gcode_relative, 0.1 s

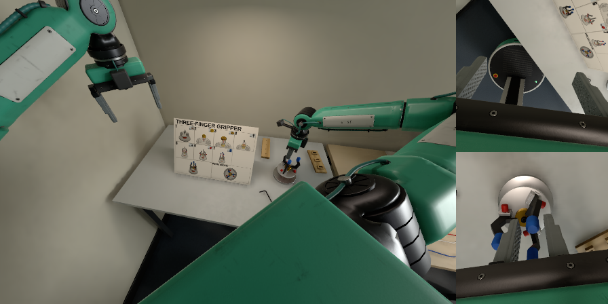R 363 -581 149, 1 0 -100, 42 -91 0, 30. L 579 -50 469, 0 0 -100, 0 -100 0, 110. Base. Camera 121 -48 704, 56 -38 -73, -57 -82 0

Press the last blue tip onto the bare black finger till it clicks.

T1 G91 G1 X-0.5 Y-0.9 Z11.8
